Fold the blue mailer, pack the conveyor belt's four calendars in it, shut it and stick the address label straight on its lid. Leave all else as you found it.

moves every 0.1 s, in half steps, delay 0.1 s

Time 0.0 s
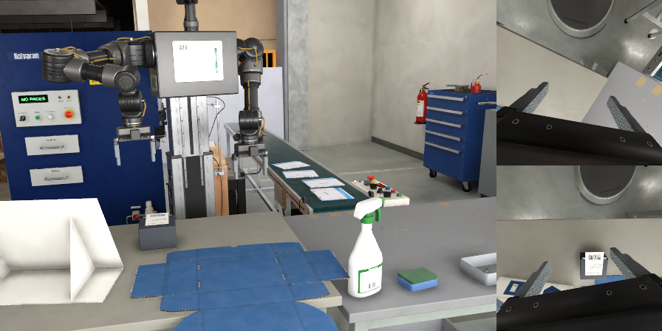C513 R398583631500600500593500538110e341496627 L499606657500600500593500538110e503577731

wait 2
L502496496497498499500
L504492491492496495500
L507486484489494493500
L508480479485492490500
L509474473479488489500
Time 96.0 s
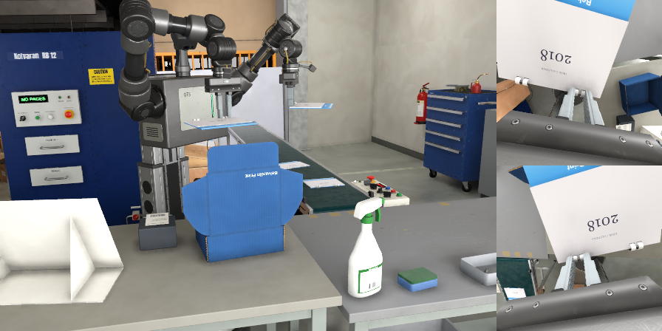C513 R476542608500600500409500459018e417464598 L542542684500600500473500404018e543464751

B515499428
B514499433
B512499442
R499498503 B510500451
L500498504 B508500460
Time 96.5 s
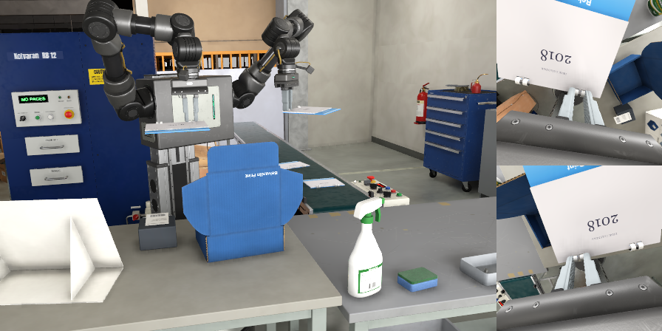C513 R452542593500600500401500483018e390464598 L534543650500600500449500414018e552464713

R502498503 B506500470
B503500482
R504500502 L503500505500498500500
hold
L500498504
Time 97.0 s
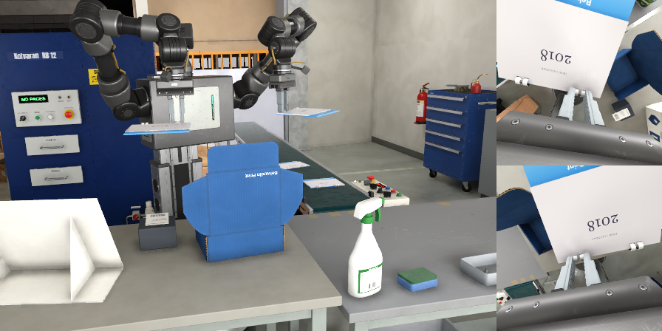C513 R443543590500600500400500491018e381464600 L530543641500600500443500418018e553464700

hold
hold
L499500498
hold
hold
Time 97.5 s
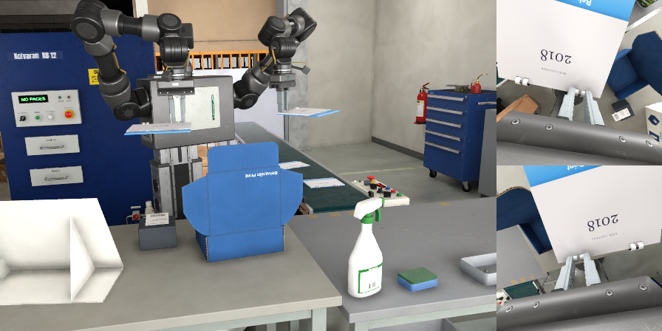C513 R444543590500600500400500491018e381464600 L530542641500600500443500418018e553464700

R506502506
R530524526500494500500
R557548547500490500500
R572560553500488500500
R575566550500488500500
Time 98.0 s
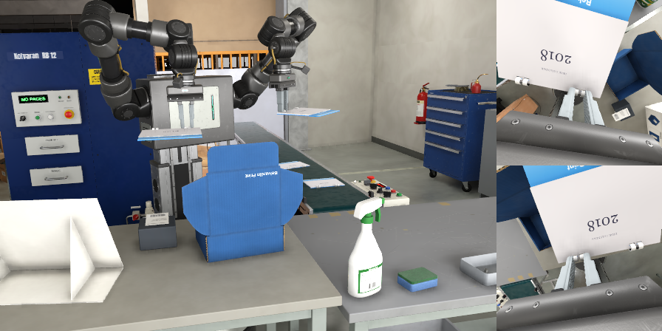C513 R452549597500600500401500486018e387466598 L530542641500600500443500418018e553464700

R573574543500488500500e587530489
R568580531499490498500e588538491
R566582521499490498500e585546490
R566586516499490498500e585554493
R563588516499492498500e582558497
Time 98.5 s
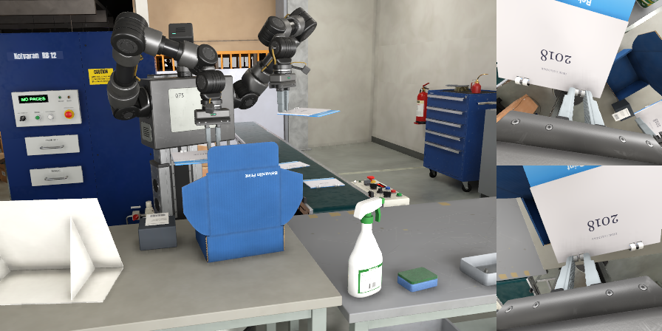C513 R471570606500600500403500475018e411475595 L530542641500600500443500418018e553464700

R560590515e579560499
R559592516e578566502
R555592513e574568507
R554596512499498498500
R550596505
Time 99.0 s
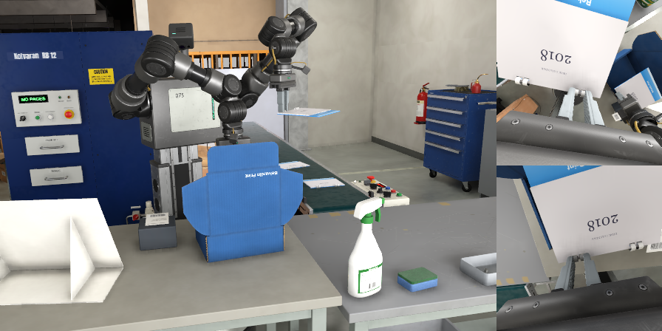C513 R487595610500600500404500473018e432492595 L530542641500600500443500418018e553464700

R537600492
R524604478
R510606478
R504608484e515594491
R499608491e514598496
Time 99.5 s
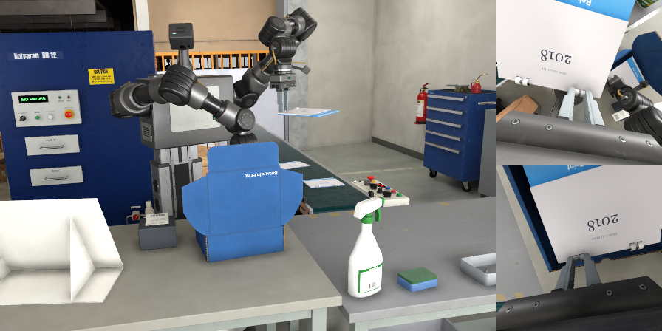C513 R494623608500600501404500472018e444514595 L530543641500600500443500418018e553464700

R497604495498500501500e511594498
R498576497e504576500
R498542497497500499514e499546498
hold
R497502499
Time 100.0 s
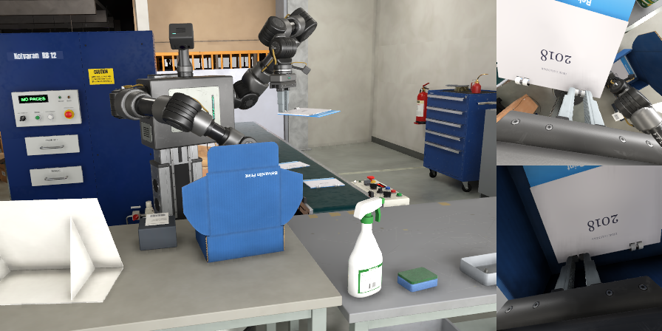C513 R494642607500600500404500472018e446535595 L530542641500600500443500418018e553464700

hold
R500492500
R502450499
R500404500
R498382501
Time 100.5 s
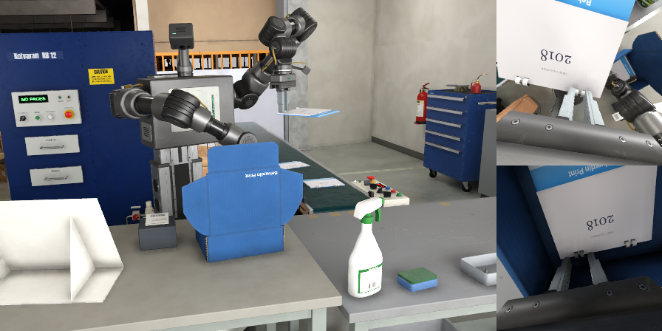C513 R494635607500600499404500472032e446532594 L530543641500600500443500418018e553464700

R493380500500500500508
R474388492498500501500e467410492
R451398485493500500500
R427414479489500497500
R409426473486500497500
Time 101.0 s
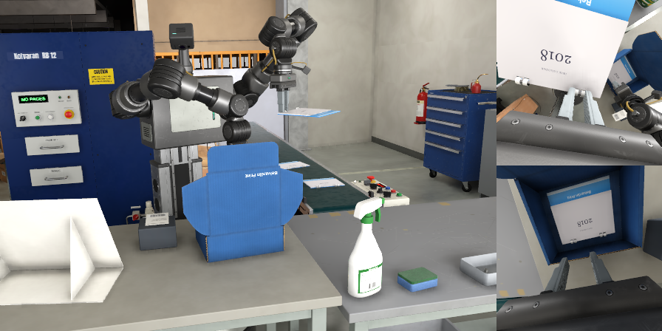C513 R487606605502600495404500472040e437509591 L530543641500600500443500418018e553465700

R404432472485500495500
R401434471484500496500 L493502497500502500500
R402434473485500498500e409434492 L465520481500516500500
R404434472485500498500e408436499 L434538460499530498500
R402434470485502498500e403440502 L418548449499536498500
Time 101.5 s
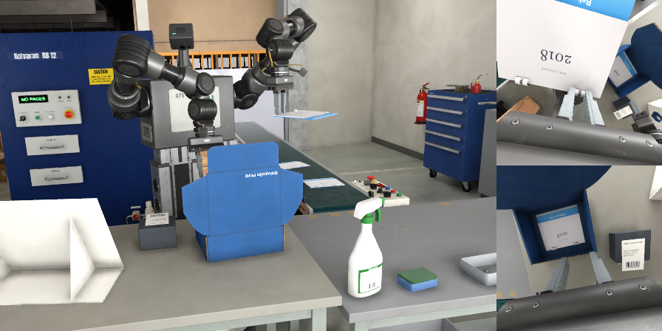C513 R462587598506598481404500471040e413492585 L525545639499600500437500422018e552465698

R405440471486502497500e403448505 L419546451500534500500
R440462482492500498500 L449530470500522500500
R478486495 L482510490
hold
hold
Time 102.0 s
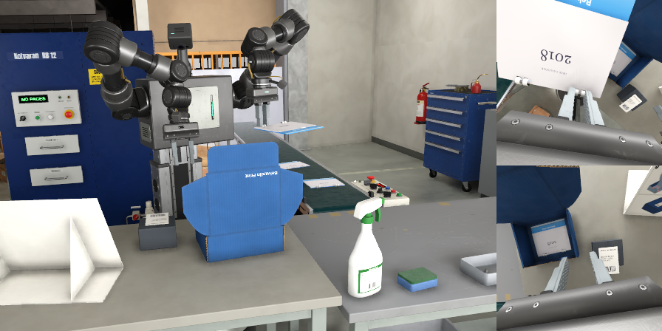C513 R446577593509596473404501472040e394481586 L511553630500600500423500436018e544468683

hold
hold
R495500499
R496498500 L498498501
hold
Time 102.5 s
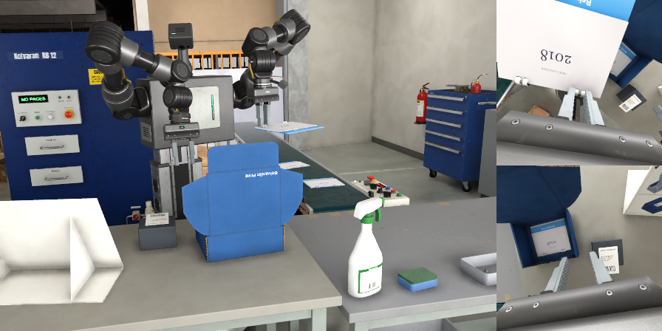C513 R446577593508596473404500472040e395481586 L512553630500600500423500436018e545468683

hold
hold
hold
R461474489492500498500 L470526481500514500500
R428450478486500497500 L439554462500528500500
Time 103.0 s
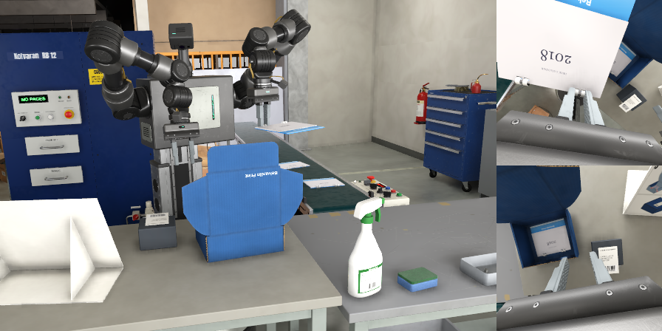C513 R446577593508596473404500472040e394481586 L511554630500600500422500437018e545468683

R440460482 L424570455499532498500
L422570456499532498500
L430574458500532500500
L438578460498530501500e443544434
L441578464498520501500e447548439
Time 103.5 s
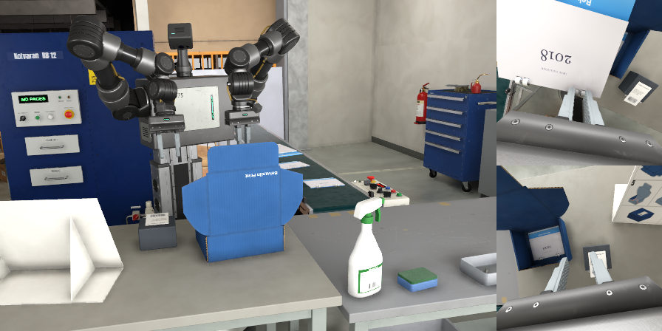C513 R436570590510594467404500472040e382477588 L492573619500600501407501462018e533477664

L436578464497510499500e446554442
L432580462497504499500e444560443
R497500499 L438582463500504500500e443562448
L443584464500504500500e440566452
L449586463e442570458
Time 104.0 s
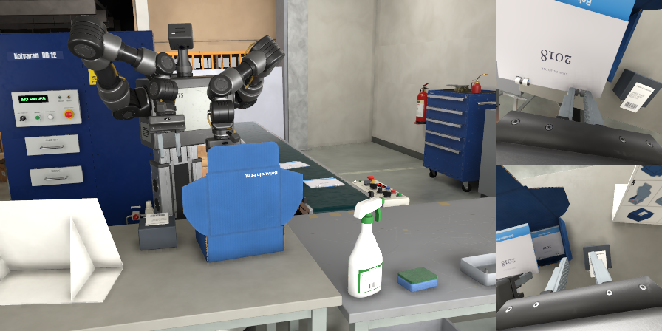C513 R436570590509594467404500472040e382477588 L476594609500600501404500471018e517492648

L466590462500502500500e458586462
L483596464504502502500e477606465
L497602472504500502500e495620473
L505606481503500501500e496616481
L505608492e494612490
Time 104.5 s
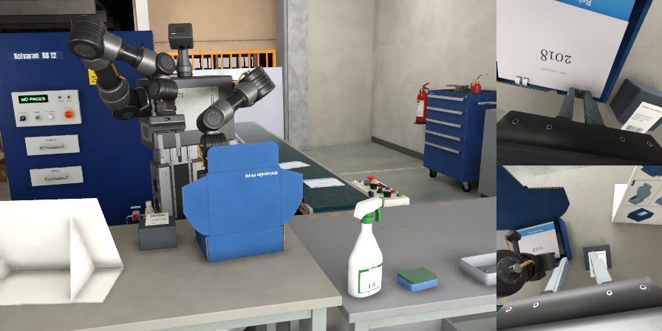C513 R436570590509594467404500472040e382477588 L469620600498600504404500472018e507518638

L502602499e493604497
L501572502e496572500
L503540501499498498514e497542502
L503516501
hold
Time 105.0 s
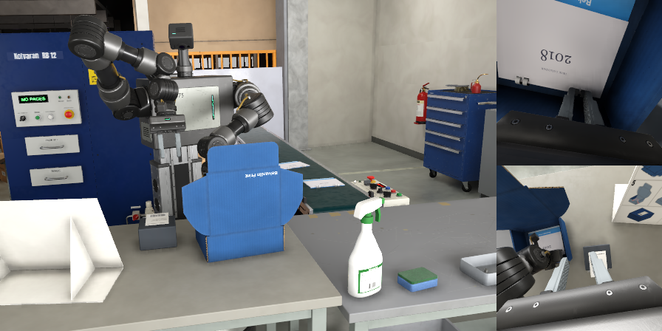C513 R436570590509594467404500472040e382477588 L470639599499600505404500472018e506540637

hold
L500490500
L500444500497500499500
L502394499496500500500
L508368502495500499500
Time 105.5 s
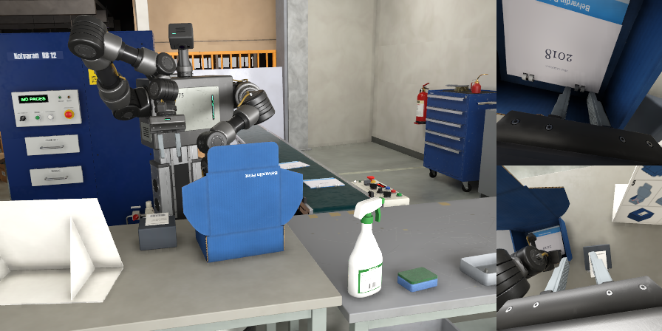C513 R436570590509594467404500472040e382477588 L470628599499600502404500472032e509533637

L520368509493500497508
L550388517489500497500
L581404521485500495500e583400541
L601416528484500496500e593404553
L607422534484500496500e598424562
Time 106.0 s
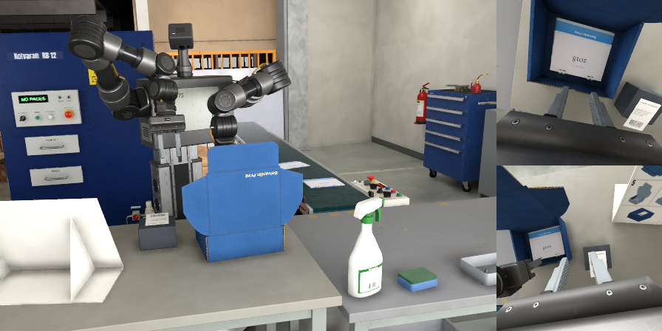C513 R436570590509594467404500472040e382477588 L482602603503600492404500472040e522513643

L608424535484500496500e602438572
L607426534484500493500
L606426532484500493500
L607426531482500494500
L607426534484500496500
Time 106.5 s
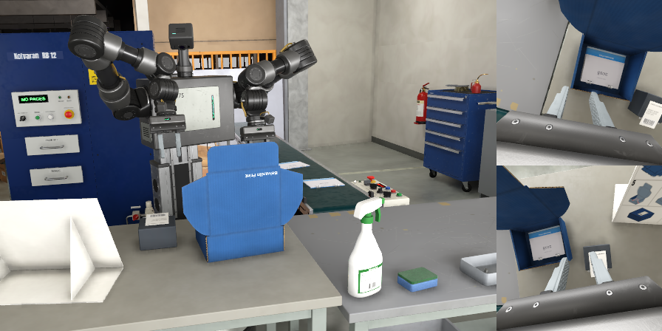C513 R436570590509594467404500472040e382477588 L511581611507597476404500472040e548495662

L601430532485500495500
L564456520491500496500
L520486506
hold
hold
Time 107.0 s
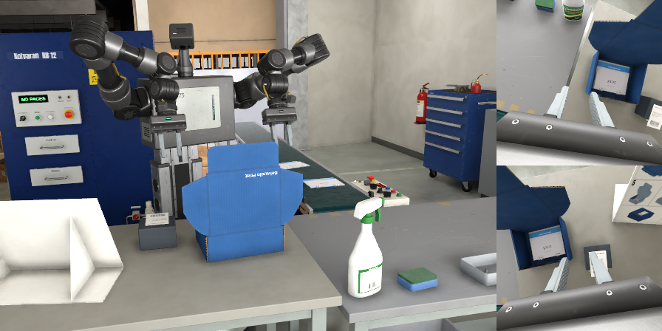C513 R436570590509594467404500472040e382477588 L528570617509594467404500472040e563489681

hold
hold
R502498503 L504500502e499494503
R504498502 L504502502
R504498502 L504502502
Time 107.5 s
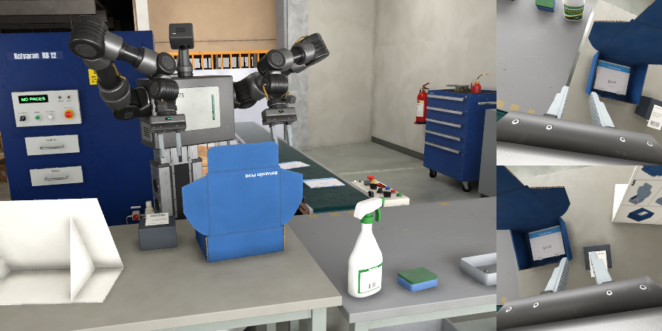C513 R436570590509594467404500472040e382477588 L528570617509594467404500472040e562489681

hold
L501500502
hold
hold
B497500503
